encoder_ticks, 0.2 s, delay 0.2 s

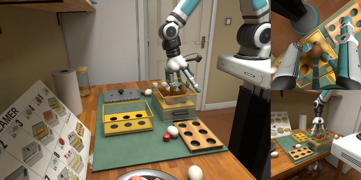R joints -4 18 122 8 54 -1, 434 53 156, -24 9 -97, 97 0 -24, 34, tips 0 -25 146, 100 -32 140, 15 21 146, -14 20 146, -89 -29 145. Torso joints 773. Base. Camera 751 756 459, -14 -91 -38, -99 16 -4
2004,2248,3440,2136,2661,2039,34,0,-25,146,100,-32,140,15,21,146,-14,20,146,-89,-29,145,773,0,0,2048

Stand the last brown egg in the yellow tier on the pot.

2002,2268,3447,2137,2635,2035,20,0,-18,143,100,-32,141,11,14,143,-10,16,144,-89,-29,145,773,0,0,2048
